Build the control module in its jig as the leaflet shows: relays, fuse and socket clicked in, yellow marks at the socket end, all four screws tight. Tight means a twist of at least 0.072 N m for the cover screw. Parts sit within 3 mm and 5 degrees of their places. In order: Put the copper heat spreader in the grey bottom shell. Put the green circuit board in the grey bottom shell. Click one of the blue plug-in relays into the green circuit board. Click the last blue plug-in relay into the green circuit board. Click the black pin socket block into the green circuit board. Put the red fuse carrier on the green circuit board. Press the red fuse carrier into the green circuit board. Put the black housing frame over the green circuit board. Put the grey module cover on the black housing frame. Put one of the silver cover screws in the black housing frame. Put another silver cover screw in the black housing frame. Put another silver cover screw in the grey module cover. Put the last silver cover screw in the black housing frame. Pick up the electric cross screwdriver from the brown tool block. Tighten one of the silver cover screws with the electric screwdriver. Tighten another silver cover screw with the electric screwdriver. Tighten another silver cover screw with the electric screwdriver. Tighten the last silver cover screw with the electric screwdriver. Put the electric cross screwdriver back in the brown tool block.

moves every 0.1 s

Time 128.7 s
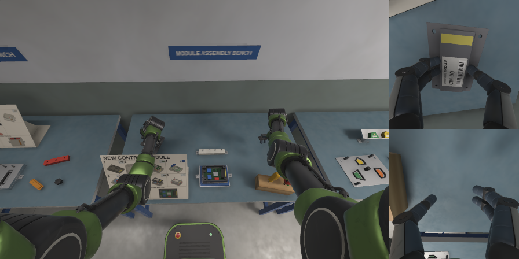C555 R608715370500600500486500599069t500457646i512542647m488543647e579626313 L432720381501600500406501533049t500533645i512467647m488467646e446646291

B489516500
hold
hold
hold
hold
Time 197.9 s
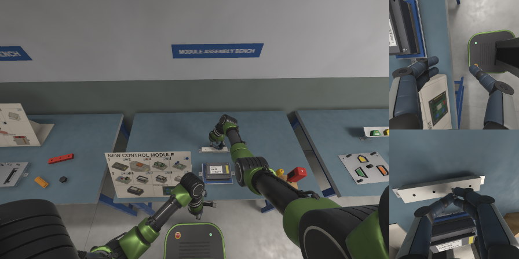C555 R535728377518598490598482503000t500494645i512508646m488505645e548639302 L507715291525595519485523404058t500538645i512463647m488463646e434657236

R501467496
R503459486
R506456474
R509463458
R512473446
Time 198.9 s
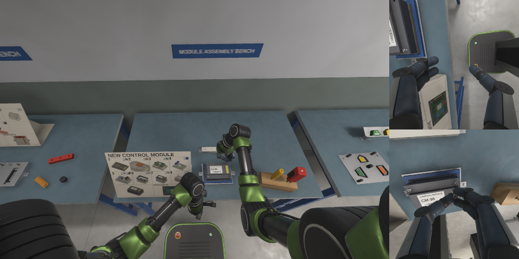C555 R543709345518598491598482503000t500494645i512507646m488505645e552656265 L507715291525595519485523404058t500538645i512463647m488463646e434657237

R513512440
R510520455
R506524471
R503519487
hold
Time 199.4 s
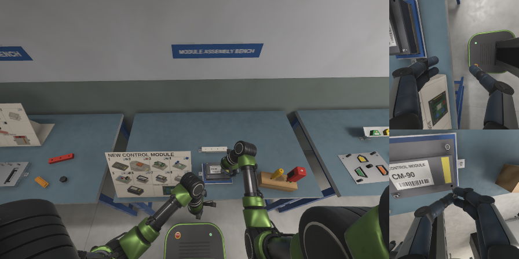C555 R546716329518598490598482503000t500494645i512507646m488505645e552658249 L507715292525595519485523404058t500538645i512463647m488463646e434657237

hold
hold
hold
hold
hold
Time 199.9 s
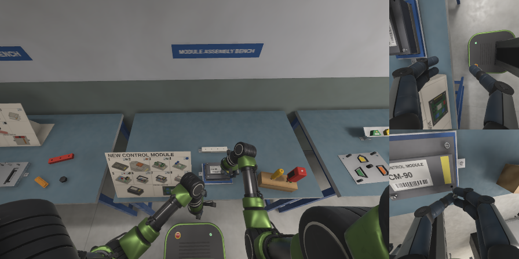C555 R547717328519598490598482503000t500494645i512507646m488505645e552658248 L507715291525595519485523404058t500538645i512463647m488463646e434657237

hold
hold
R500500499505500503500
R500500498510500506500
R500500497510500506500
hold
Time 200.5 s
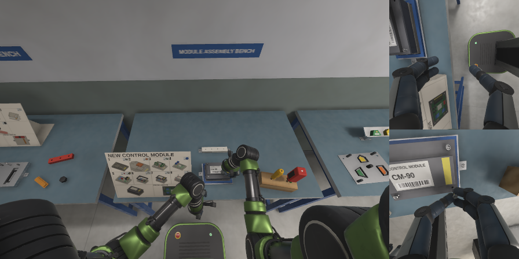C555 R547717328514599497599486502000t500494645i512507646m488505645e552658243 L507715291525595519485523404058t500538645i512463647m488463646e434657237

hold
R500500500
R500500500
hold
hold
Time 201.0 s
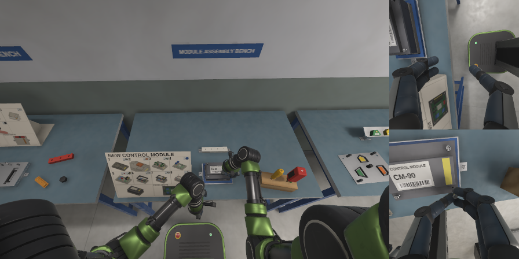C555 R547718328513599499599487502000t500494645i512507646m488505645e552658243 L507715291525595519485523404058t500538645i512463647m488463646e434657237

hold
hold
R500501498
R500502499
R500504499
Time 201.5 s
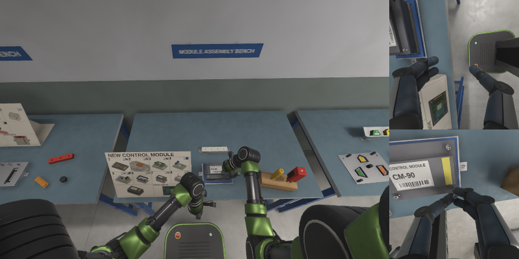C555 R547718328513599499599487502000t500494645i512507646m488505645e552658243 L507715291525595519485523404058t500538645i512463647m488463646e434657237

R500505499
R500506499
R499506499
hold
hold
